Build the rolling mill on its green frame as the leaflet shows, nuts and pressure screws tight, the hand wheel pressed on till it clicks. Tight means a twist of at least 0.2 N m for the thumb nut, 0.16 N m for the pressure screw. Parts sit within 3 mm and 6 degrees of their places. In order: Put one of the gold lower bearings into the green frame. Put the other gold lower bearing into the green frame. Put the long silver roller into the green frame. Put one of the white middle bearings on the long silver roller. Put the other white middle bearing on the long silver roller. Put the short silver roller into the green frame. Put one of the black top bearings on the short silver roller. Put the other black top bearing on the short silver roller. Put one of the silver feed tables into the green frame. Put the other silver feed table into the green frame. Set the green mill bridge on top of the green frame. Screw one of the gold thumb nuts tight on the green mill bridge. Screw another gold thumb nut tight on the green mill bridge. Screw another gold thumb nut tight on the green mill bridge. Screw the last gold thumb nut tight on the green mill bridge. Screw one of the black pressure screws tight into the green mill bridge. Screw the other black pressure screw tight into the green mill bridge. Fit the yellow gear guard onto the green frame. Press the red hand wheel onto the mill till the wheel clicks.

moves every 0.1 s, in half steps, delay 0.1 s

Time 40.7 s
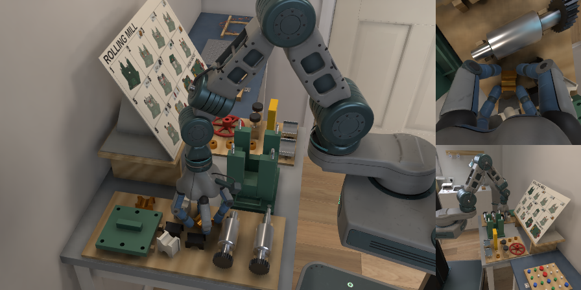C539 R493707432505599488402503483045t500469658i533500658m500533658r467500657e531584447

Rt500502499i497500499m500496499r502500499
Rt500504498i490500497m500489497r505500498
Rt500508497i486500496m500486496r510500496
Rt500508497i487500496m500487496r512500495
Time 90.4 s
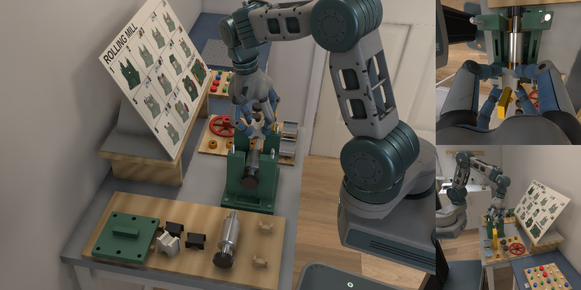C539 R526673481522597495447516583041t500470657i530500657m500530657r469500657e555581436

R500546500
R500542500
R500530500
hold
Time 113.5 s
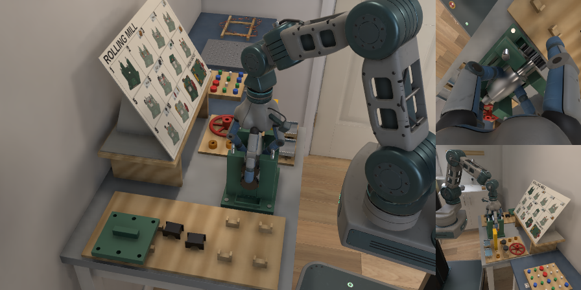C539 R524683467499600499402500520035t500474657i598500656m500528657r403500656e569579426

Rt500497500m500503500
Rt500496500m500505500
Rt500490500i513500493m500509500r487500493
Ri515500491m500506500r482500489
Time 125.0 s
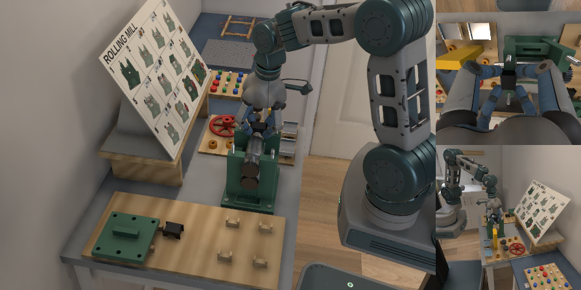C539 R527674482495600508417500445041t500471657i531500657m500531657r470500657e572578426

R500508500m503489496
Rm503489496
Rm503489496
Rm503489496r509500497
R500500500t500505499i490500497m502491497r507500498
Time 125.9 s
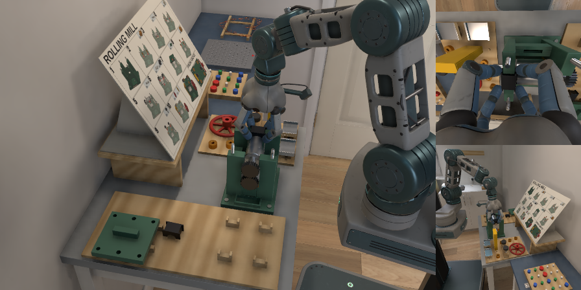C539 R527676481495600508417500445044t500469657i533500657m500533657r469500657e571578427

hold
Rt500497500m500501500r498500500
Rr498500500
R500496500r498500500
R500480500t500499500
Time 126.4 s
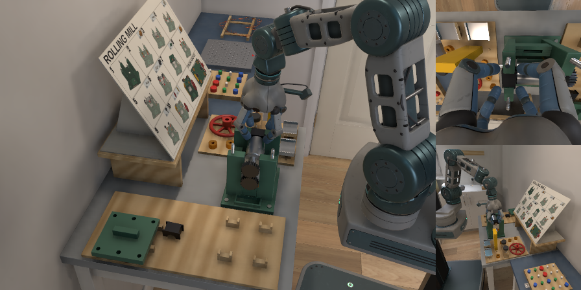C539 R527676481495600508417500445051t500465657i535500657m500535657r465500657e571578427

R500462500
R499452502
R501454503
R500472500
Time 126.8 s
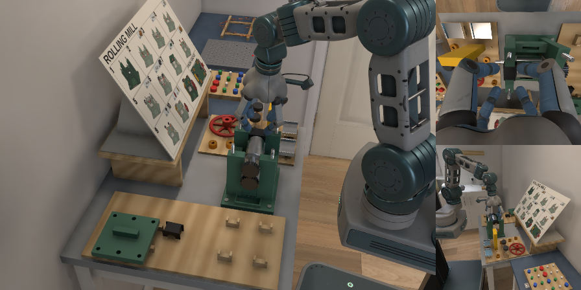C539 R527668482495599508417500445052t500464657i535500657m500535657r464500657e573577424

hold
R500500500
hold
hold
R489492482t500499500i502500500m500502500r499500500
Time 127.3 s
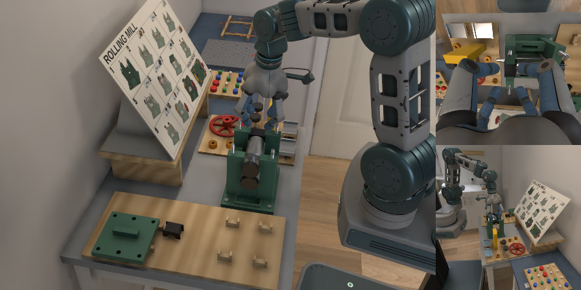C539 R527666482495600508417500445052t500464657i535500657m500535657r464500657e573576424

R475484458
R458478428501500503500i501500500r499500500
R445480409500502504500
R439490398500502504500
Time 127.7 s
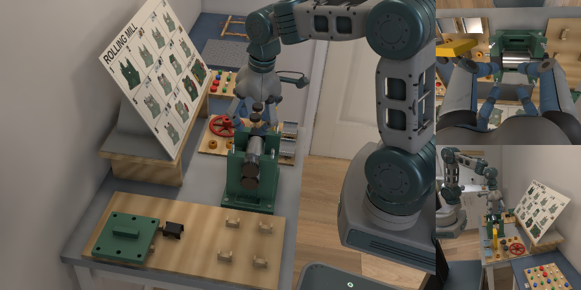C539 R521662471494599509416499445055t500463657i537500657m500537657r463500657e575576420

R435508396499500506500
R432528399499500506500
R431544405499502506500
R429556415499502506500e459522488
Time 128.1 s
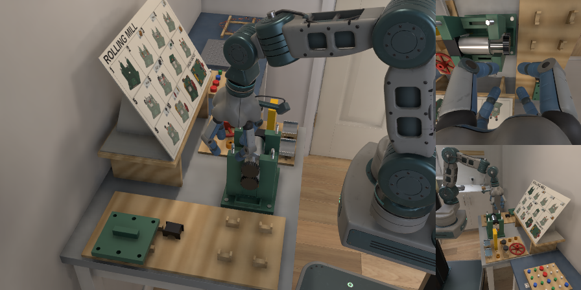C539 R508664452491599509416497446055t500463657i537500657m500537657r463500657e574576414

R425564422499500508500e449532490
R421572431499500508500
R417574441499500506500
R415576450499500506500
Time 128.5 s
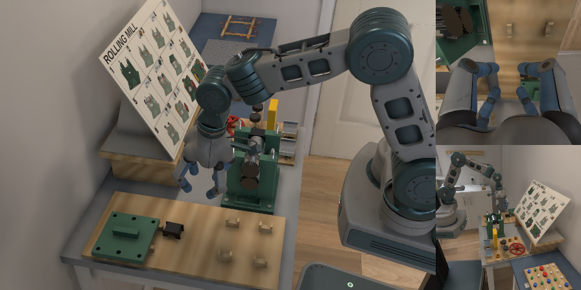C539 R490679433487599509416493447055t500463657i537500657m500537657r463500657e563582412

R421574460499500506500
R447566476
R474554490
R491532500
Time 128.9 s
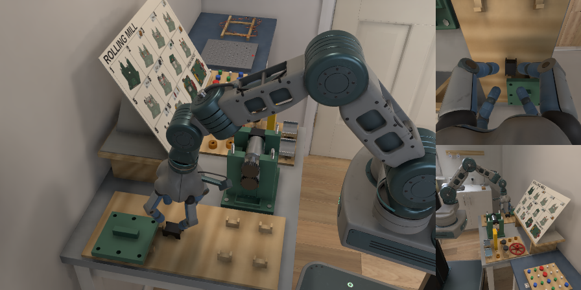C539 R477693426485598509416492447055t500463657i537500657m500537657r463500657e548591410

hold
hold
hold
hold
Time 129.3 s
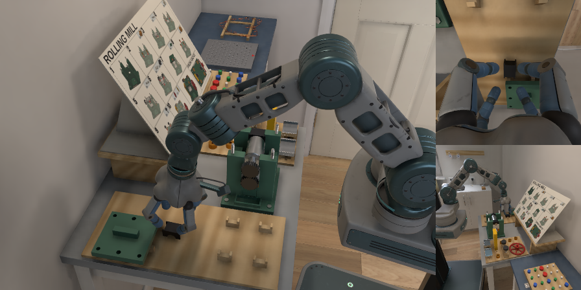C539 R476697426484598509416491447055t500463657i537500657m500537657r463500657e546593411

R500514500497500501500
R499530502495500502500
R499536502493502501500
R501536503
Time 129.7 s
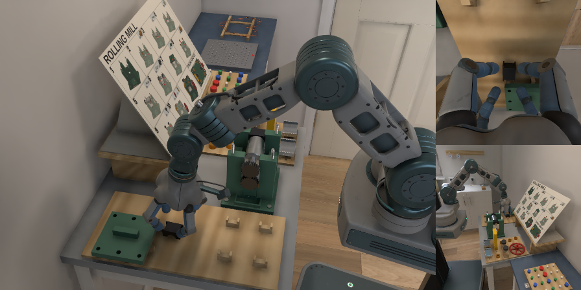C539 R476701426483598507416489447055t500463657i537500657m500537657r463500657e545594412

R500530500496502500500
R500524500497502501500
R499512502
Rm500500501
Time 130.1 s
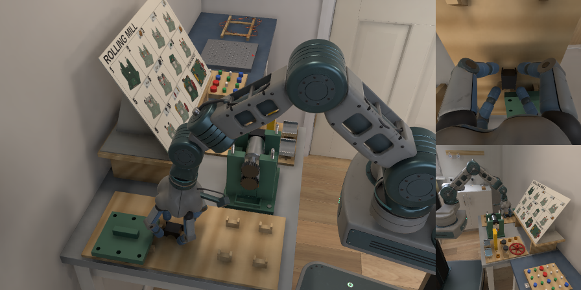C539 R476707426483598504415488449054t500463657i537500657m500537657r463500657e542596413

R500500500
Rt500505500i495500500m500496501r505500500
Rm500495500
Rt500505500i495500500m500494500
R500500500t500505500i495500500m500499500r505500500
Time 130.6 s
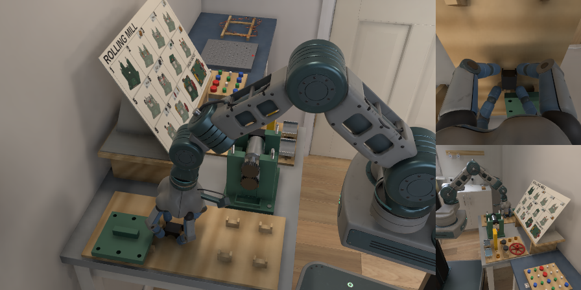C539 R476707426483598504415487449048t500467657i534500657m500534658r467500657e542596414

Rt500505500i499500500r500500501
Rt500501499i498500499m500496499r502500499
Rt500503498i493500497m500490497r507500497
Rt500506497i488500495m500485495r512500495
Rt500507497i487500495r512500495
hold
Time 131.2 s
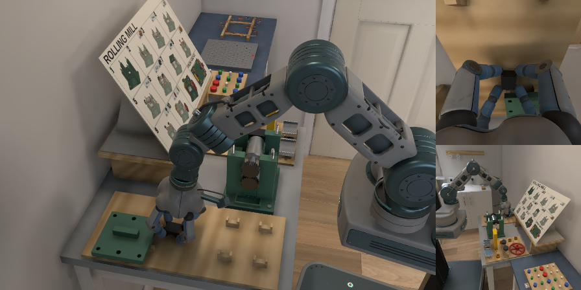C539 R476707426483598504415487449042t500470657i531500657m500531658r469500657e542597414

R500492500r511500496
R500478500t500506498m500487495
R500466500
R500462500
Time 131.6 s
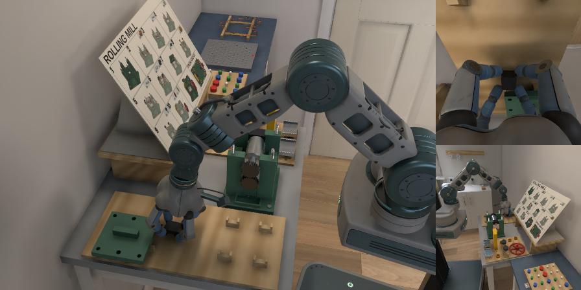C539 R476705426483598504415487449040t500471656i531500657m500531658r470500657e542596413

R500470500
Re510498498
hold
R500498500
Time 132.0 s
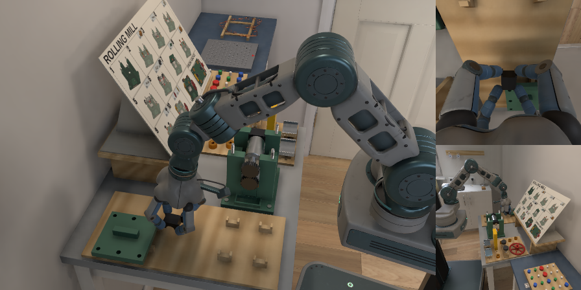C539 R476699426483598504415487449040t500471656i531500657m500531657r470500657e545593413

hold
R504496502
R514486508
R528470515
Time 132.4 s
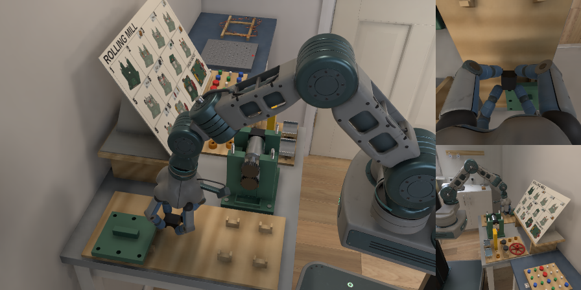C539 R476699426483598504415487449040t500471656i531500657m500531657r470500657e545593413

R548446526
R564430533500498500500
R573420537
R578420537499498497500
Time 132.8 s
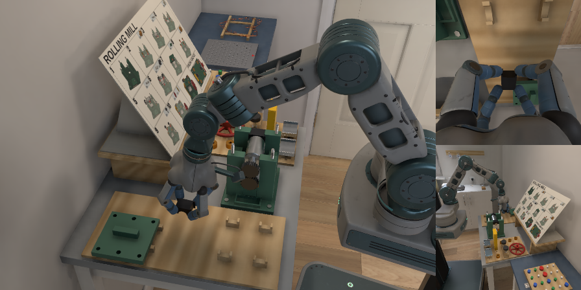C539 R485689431482598504415487448040t500471656i531500657m500531657r470500657e556586414

R579422540499496497500
R581426543
R586432548501496498500
R587444555499496497500
